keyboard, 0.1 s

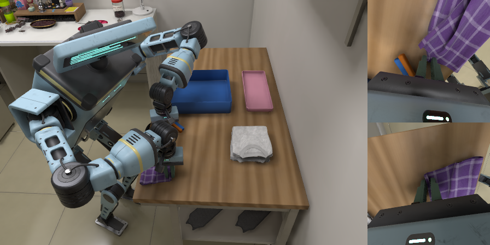R -95 861 677, 1 100 0, -100 1 -2, 12. L -117 860 897, 0 100 0, -98 0 -17, 12. Base. Camera 874, -3 67 74, 100 5 0

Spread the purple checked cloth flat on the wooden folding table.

R> x4 L> x4
